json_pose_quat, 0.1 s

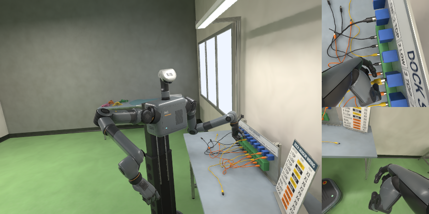R 424 -450 194, -38 17 -91, 89 34 -31, 12, tips 18 26 107, 26 66 109, 6 44 75, -13 40 67. L 347 538 173, 78 -4 -63, 61 -20 77, 7, tips 17 -30 108, 25 -63 109, 6 -44 75, -13 -40 67. Base. Camera 1197 -892 849, -79 58 -22, 60 79 -9
{"right": {"position": [0.424, -0.450, 0.194], "rotation": [0.208, -0.574, -0.791, 0.042], "gripper": 0.012, "thumb": [0.018, 0.026, 0.107], "index": [0.026, 0.066, 0.109], "middle": [0.006, 0.044, 0.075], "ring": [-0.013, 0.040, 0.067]}, "left": {"position": [0.347, 0.538, 0.173], "rotation": [0.287, 0.705, 0.564, 0.320], "gripper": 0.007, "thumb": [0.017, -0.030, 0.108], "index": [0.025, -0.063, 0.109], "middle": [0.006, -0.044, 0.075], "ring": [-0.013, -0.040, 0.067]}, "base": [0.000, 0.000, 0.000]}

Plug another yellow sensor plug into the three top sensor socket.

{"right": {"gripper": 0.013, "index": [0.026, 0.067, 0.109], "middle": [0.006, 0.044, 0.074], "ring": [-0.013, 0.040, 0.068]}, "left": {"position": [0.353, 0.538, 0.167], "rotation": [0.287, 0.705, 0.564, 0.321], "thumb": [0.017, -0.029, 0.108], "ring": [-0.013, -0.040, 0.066]}}
